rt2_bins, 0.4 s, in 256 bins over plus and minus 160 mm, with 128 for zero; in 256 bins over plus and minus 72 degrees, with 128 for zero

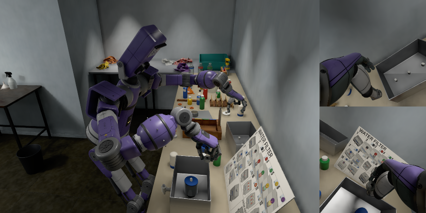R 548 -216 227, 1 0 -100, 97 25 1, 22, tips 15 28 124, 24 64 125, 6 65 125, -10 43 55. L 600 328 191, 0 0 -100, -93 -36 0, 64, tips 15 -7 124, 24 -86 125, 6 -86 125, -10 -41 66. Base. Camera 689 -962 818, -38 82 -43, 92 40 -4

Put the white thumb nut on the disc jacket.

0 92 92 94 128 128 127 237 128 128 128 128 128 128 128 128 128 128 128 128 128 128 128 128 128 128 85 128 128 128 128 128 128 128 128 128 128 128 128 128 128 128
